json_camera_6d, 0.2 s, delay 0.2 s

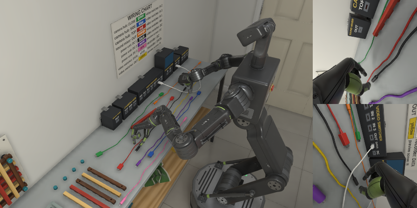R 202 -133 1824, 26 27 93, -92 -23 33, 9, tips 15 30 125, 15 64 125, 6 43 75, -10 40 66, -21 39 60. L -100 208 1395, -24 97 7, 91 25 -32, 9, tips 15 -30 124, 15 -64 126, 6 -43 74, -10 -41 66, -21 -39 59. Base. Camera 1911, -1 -78 -62
{"right": {"position": [0.202, -0.133, 1.824], "rotation": [-0.306, 0.933, -0.189, -0.916, -0.234, 0.326], "gripper": 0.009, "thumb": [0.015, 0.030, 0.125], "index": [0.015, 0.064, 0.125], "middle": [0.006, 0.043, 0.075], "ring": [-0.010, 0.040, 0.066], "little": [-0.021, 0.039, 0.060]}, "left": {"position": [-0.100, 0.208, 1.395], "rotation": [0.330, 0.015, 0.944, 0.914, 0.248, -0.323], "gripper": 0.009, "thumb": [0.015, -0.030, 0.124], "index": [0.015, -0.064, 0.126], "middle": [0.006, -0.043, 0.074], "ring": [-0.010, -0.041, 0.066], "little": [-0.021, -0.039, 0.059]}, "base": [0.000, 0.000, 0.000]}

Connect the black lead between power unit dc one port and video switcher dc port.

{"right": {"position": [0.203, -0.133, 1.826], "rotation": [-0.306, 0.933, -0.189, -0.916, -0.234, 0.326], "gripper": 0.009, "thumb": [0.015, 0.029, 0.125], "index": [0.015, 0.064, 0.125], "middle": [0.006, 0.043, 0.075], "ring": [-0.010, 0.040, 0.065], "little": [-0.021, 0.039, 0.059]}, "left": {"position": [-0.099, 0.207, 1.396], "rotation": [0.330, 0.014, 0.944, 0.914, 0.248, -0.323], "gripper": 0.009, "thumb": [0.015, -0.029, 0.124], "index": [0.015, -0.065, 0.125], "middle": [0.006, -0.043, 0.075], "ring": [-0.010, -0.041, 0.067], "little": [-0.021, -0.039, 0.059]}, "base": [0.000, 0.000, 0.000]}
